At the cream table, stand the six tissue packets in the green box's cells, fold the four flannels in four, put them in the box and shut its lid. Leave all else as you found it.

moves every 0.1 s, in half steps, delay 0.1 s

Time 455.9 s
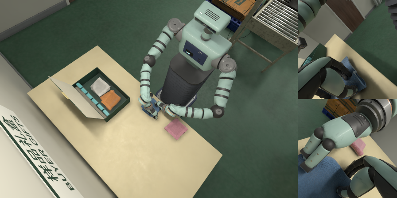C566 R526811352494600505573508432030t513518604i518560605m503562605e515753435 L539810367494600505573508432025t513480605i517443605m503442605e628756343

Rt501516496i500491498m500495499 Lt500502500
Rt501513497 Li501495500
Rt500507499i500497500 Li500495500
R499500504t501507499i500496500m500497500 L502502502t500498500i500499500m500501501
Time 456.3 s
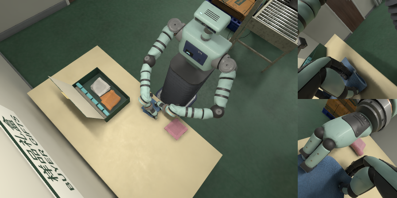C566 R526811352494600505573508432017t513527603i518554604m503558604e515754435 L539810367494600505573508432028t513482605i518441605m504441605e628756343

R499502504t500506499 Lt500495499i500502500
Rt500504499i500497499 Lt501490498i500506499m500502499
Rt500502500i500498500m500498500 Lt501487497i500508499m500503499
Rt500504499i500497499m500497500 Lt501482495i499512497m500505498
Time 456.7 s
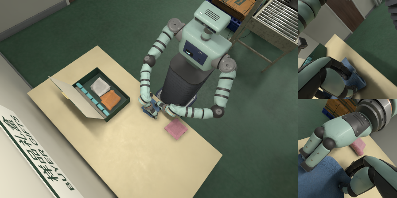C566 R526811352495600505573507432016t513527603i518554604m503557604e515754435 L539811367494600505573508432019t513474603i518444605m503442604e628756343

Rt500505499 Lt502483494i499512497m500506499
Rt501511497i499492498m500495499 Lt502482492i499514495m500508498
Rt502518493i499488496m500493497 L500502500t503484493i500514495m500508498
Rt502518493m500493498
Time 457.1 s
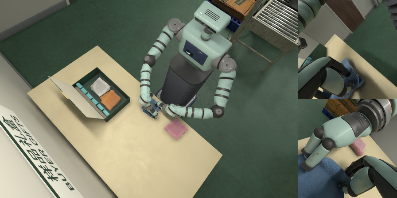C566 R526811352495600505573507432013t513528603i517552604m503555604e515754435 L539811367494600505573508432007t512466601i517448604m503445604e628756343

Rt502517494 Lt503487495i500512496
Rt502520492i500487495m501493498 L502504500t503484493i499514495m501508498
Rt502522491i500486495m501492498 Lt503482492i499515494
Rt502522490i500485494m501492497 Li500516494m500509497
Rt502522490m500491497 Li500516494m500509497
R500504502t502523490i499485494 Lt503482492
L502502498t503481491m500509497
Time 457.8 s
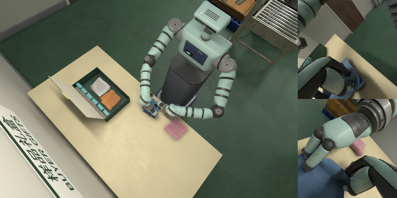C566 R526811352495600505573507432009t514531603i519551604m504553604e515754435 L539811367494600505573508432006t512466602i517449605m503446604e628756343

R499502504i498485494
Ri498484494m500491497 L502504500i499516493
Rt502523489
Lm501509497
Rm501491497
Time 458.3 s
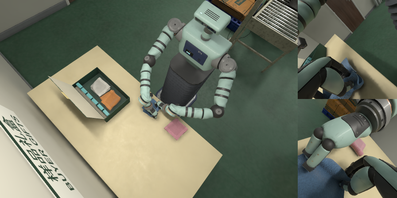C566 R526811352495600505573507432008t513531603i518551605m503553604e515754435 L539810367494600505573508432006t511466602i515449604m503446604e628756343

Rt503524489i499484493 Lm501509497
hold
Li501517494
Rm500490497
R498500502 L502502498
R498498502i500483493 L502498498t505480491m501510497
R499494504 L500494500i502517493
R497488506m501491496 L500490500t505479491
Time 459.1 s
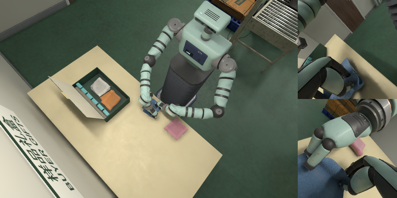C566 R526810352495600505573507432007t514531603i518550605m503552605e515753435 L539810367494600505573508432005t511466602i515450605m503448605e628756343

R497482506t502525488m501491496 L500484502t504478490m500510496
R499480506 L499480504i497517493
R499474508498500498500 L499476504498500498500m500510496
R496468509496500497500 L497470504496500497500
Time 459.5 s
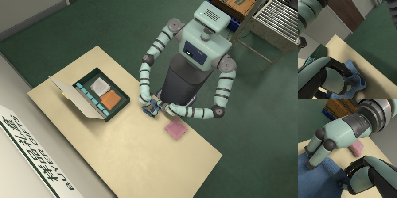C566 R526807352495600505573507432006t514531603i519549604m503550604e513753436 L539807367495600505573507432004t513467603i519451605m503448605e628754343

R496464509496500497500 L495464507497500495500t503477489i498517492m501510496
R494462509495500495500 L495462507495500495500
R494460509495500495500 L495460507495500495500
R494460509497500495500 L495460507497500495500i497517492m500511495
